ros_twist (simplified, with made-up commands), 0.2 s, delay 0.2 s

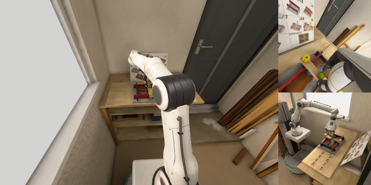R 688 29 116, 0 1 -100, 26 -96 -1, 18, tips 22 39 176, 22 92 178, 10 63 89, -14 60 80, -31 59 73. Camera 26 153 601, 76 -3 -65, -4 -100 0

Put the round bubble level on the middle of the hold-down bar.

twist: {linear: {x: -0.106, y: -0.006, z: 0.154}, angular: {x: 0.00, y: 0.00, z: 0.00}}
gripper: {position: 0.024}
thumb: {thumb_x: 0.000, thumb_y: 0.000, thumb_z: 0.000}
index: {index_x: 0.000, index_y: 0.000, index_z: 0.000}
middle: {middle_x: 0.000, middle_y: 0.003, middle_z: 0.017}
ring: {ring_x: 0.000, ring_y: -0.007, ring_z: 0.031}
little: {little_x: 0.000, little_y: -0.002, little_z: 0.014}
